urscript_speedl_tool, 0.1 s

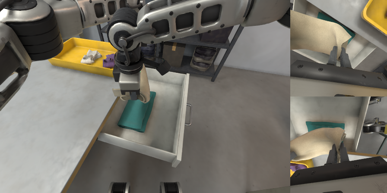R -37 304 275, 0 99 10, 0 10 -99, 9. L -38 303 447, 0 100 -10, -1 10 100, 11. Base. Head 0 49. Camera 1160, 0 75 66, 100 0 0

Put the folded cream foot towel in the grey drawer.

speedl(in_tool([-0.008, 0.000, 0.002, 0.00, 0.00, 0.00]), a=5) # right
rq_move(241) # right
speedl(in_tool([0.000, 0.000, 0.000, 0.00, 0.00, 0.00]), a=5) # left
rq_move(240) # left
set_base([0.000, 0.000, -0.45])
set_head([0.00, 0.00])
